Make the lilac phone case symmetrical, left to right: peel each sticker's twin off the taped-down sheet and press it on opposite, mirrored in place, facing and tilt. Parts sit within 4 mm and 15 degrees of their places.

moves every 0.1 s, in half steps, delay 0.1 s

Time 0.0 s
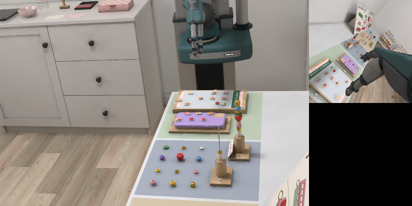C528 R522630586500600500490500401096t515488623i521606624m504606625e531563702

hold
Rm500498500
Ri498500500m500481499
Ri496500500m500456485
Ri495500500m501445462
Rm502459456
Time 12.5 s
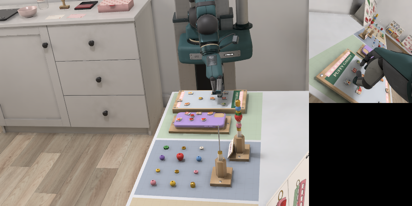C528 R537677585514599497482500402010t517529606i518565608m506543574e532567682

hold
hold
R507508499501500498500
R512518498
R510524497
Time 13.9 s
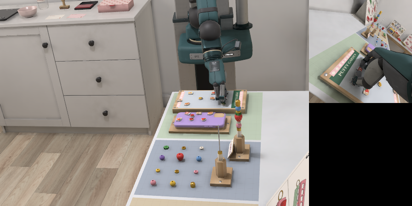C528 R539682585515599496482499402006t517532606i518563608m506543574e532569678

hold
Rt500498500i501495500
Ri501494500
hold
Ri501494499
Rt500499500i500494499
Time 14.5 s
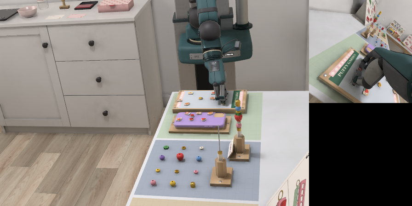C528 R539682585515599496482499402005t517530607i519558608m506543574e532569678

Rt500501499i500499499
Rt501504499i501497498m500500498
Rt501504499m500500497
Ri501497498m500500497
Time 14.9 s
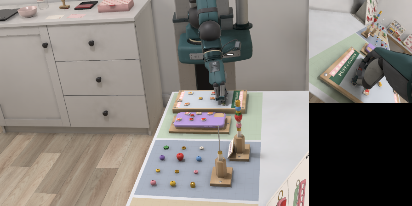C528 R539682585515599497482499402003t518532606i519558608m506543572e532569678

Rm500500497
Rt500502499m500500497
Rm500500497
hold
Rm500500497
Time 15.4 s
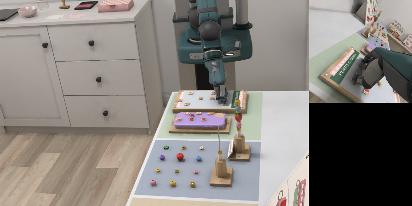C528 R539682585515599497482500402003t518533606i519558608m507543568e532569678

hold
R500498500
R500488500m500501498
R492474493
R480462479501500503500
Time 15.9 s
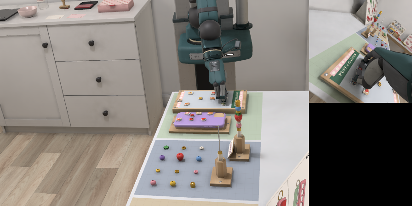C528 R539681585515599497482500402003t518533606i519558608m507544565e532568679

R465468460501496509500
R445484443500490515500
R435494430500484522500
R431498426498480525500
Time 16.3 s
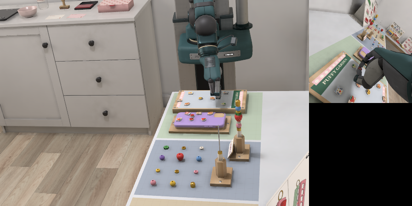C528 R530676576507600498486499401003t518533606i519558608m507544564e530571674

R428500427499476528500
R428500427501476529500
R432500429501478524500
R436500435500482522500
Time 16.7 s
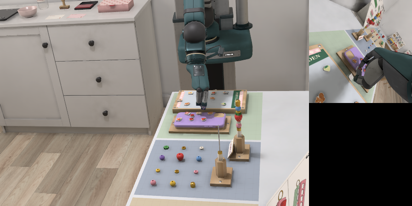C528 R515675560488599499503499400003t518533606i519558608m507544564e526578663

R448502448500488517500
R459506462500492511500
R475508477500496506500
R489504489
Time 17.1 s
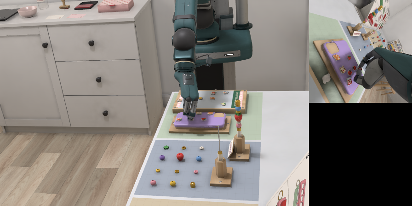C528 R505676550478598498512501401003t518533606i519558608m507544564e522583656

hold
hold
hold
R499504502499502497500
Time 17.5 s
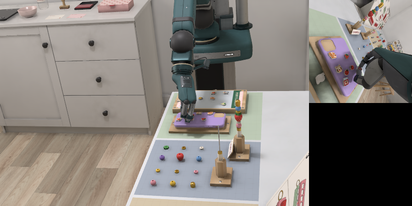C528 R505676549478597497512500401003t518533606i519558608m507544564e522583656

R497506501500504496500
R498508499500506496500
R498508499500506496500
R500508500502506496500
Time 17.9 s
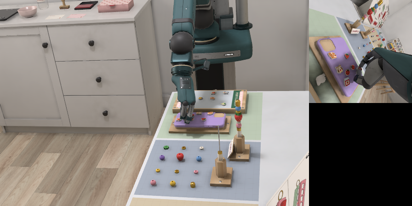C528 R504678549480598498508500400003t518533606i519558608m507544564e522584655

R500508500i500497499
Rt500501500i500499500
Rt500499500i500501500
Rt500496501i500503500
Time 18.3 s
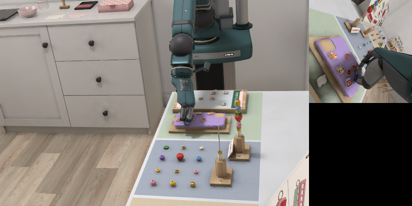C528 R504679549481598499507500400003t518533607i519558608m507544564e522584655

Rt500496500
Rt500499500i499504500m500499504
Rm500500506
Rm500500506
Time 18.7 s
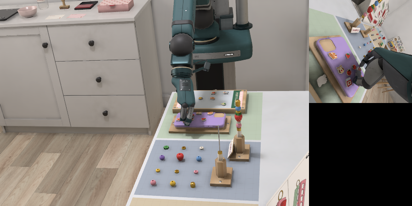C528 R505679549481598499507500400008t518530607i518563608m507544568e522584655

Rm500500506
hold
hold
R499494502
